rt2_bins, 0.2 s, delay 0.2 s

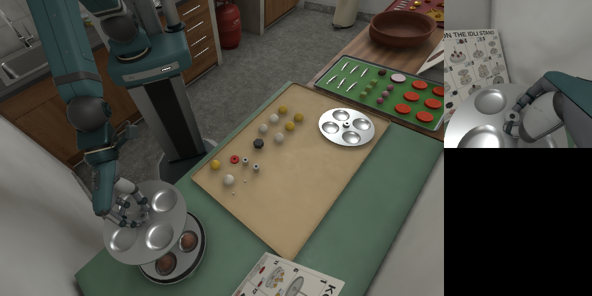R 698 4 249, 26 39 -88, 82 -57 -1, 9, tips 15 30 124, 15 63 125, 7 45 62. Camera 932 201 705, -61 3 -79, 23 96 -14

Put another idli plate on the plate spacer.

0 128 128 128 128 128 127 255 128 128 128 128 128 128 128 128 128
